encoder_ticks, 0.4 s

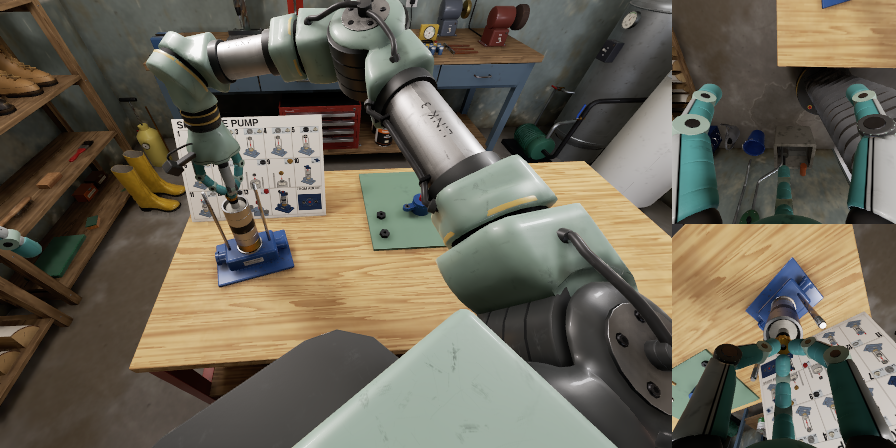R joints 108 18 -113 73 -96 94 -159, 590 -112 251, 0 0 -100, 100 -1 0, 11, tips 0 -13 145, 11 8 145, -13 6 145. L joints 119 44 -93 106 -109 125 -70, 438 216 395, 0 0 -100, 0 -100 0, 142, tips 0 82 147, 71 -41 147, -71 -41 147. Torso joints 426. Base. Head -35 48. Camera 92 -44 639, 55 -38 -74, -57 -82 0
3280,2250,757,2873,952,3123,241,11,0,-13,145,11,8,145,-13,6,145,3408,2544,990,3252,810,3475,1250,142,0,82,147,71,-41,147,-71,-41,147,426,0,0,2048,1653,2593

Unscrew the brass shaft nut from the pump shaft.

3282,2252,762,2879,946,3130,444,12,0,-18,146,15,9,145,-15,9,145,3408,2545,990,3253,811,3475,1251,142,0,82,147,71,-41,147,-71,-41,147,426,0,0,2048,1653,2593
